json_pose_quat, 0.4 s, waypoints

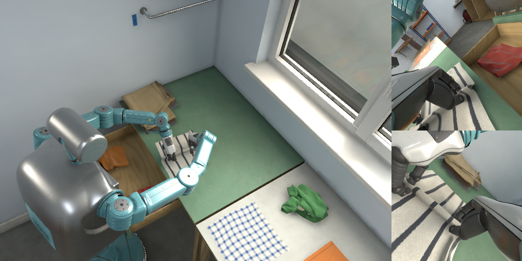R 656 -92 816, 0 0 -100, 36 93 0, 1, tips 15 39 123, 21 55 125, 4 56 125. L 521 -40 815, 0 0 -100, 32 95 0, 1, tips 14 -39 123, 21 -54 125, 4 -56 125. Base. Camera -113 -735 2218, 48 40 -78, 67 -74 3
{"right": {"position": [0.656, -0.092, 0.816], "rotation": [0.000, -0.183, -0.983, 0.001], "gripper": 0.001, "thumb": [0.015, 0.039, 0.123], "index": [0.021, 0.055, 0.125], "middle": [0.004, 0.056, 0.125]}, "left": {"position": [0.521, -0.040, 0.815], "rotation": [0.001, 0.163, 0.987, 0.000], "gripper": 0.001, "thumb": [0.014, -0.039, 0.123], "index": [0.021, -0.054, 0.125], "middle": [0.004, -0.056, 0.125]}, "base": [0.000, 0.000, 0.000]}

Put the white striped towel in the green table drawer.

{"right": {"position": [0.656, -0.092, 0.838], "gripper": 0.000, "thumb": [0.016, 0.048, 0.120], "index": [0.020, 0.047, 0.122], "middle": [0.004, 0.053, 0.124]}, "left": {"position": [0.522, -0.040, 0.839], "gripper": 0.000, "thumb": [0.017, -0.049, 0.120], "index": [0.021, -0.046, 0.122], "middle": [0.004, -0.054, 0.123]}}
